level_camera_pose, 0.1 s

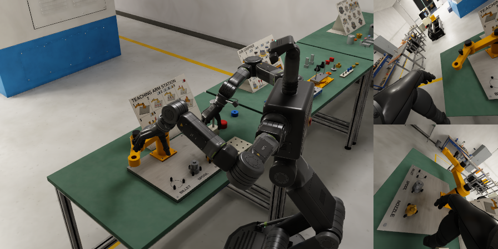R 87 1077 1648, 0 100 0, -89 0 -46, 81, tips 15 -1 124, 24 95 126, 6 94 125, -10 40 66, -21 39 59. L -151 852 1181, 0 100 0, 92 0 -40, 96, tips 15 12 123, 21 -106 124, 4 -106 125, -13 -107 122, -28 -104 102. Base. Camera 1234, -2 53 85, 100 3 0
R522769662500600500411500454081t500500500i500500500m500500500r500500500l500500500 L462713545500600500592500460096t500500500i500500500m500500500r500500500l500500500 B500500500

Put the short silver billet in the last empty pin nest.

R523770677500600500406500466081i500499500
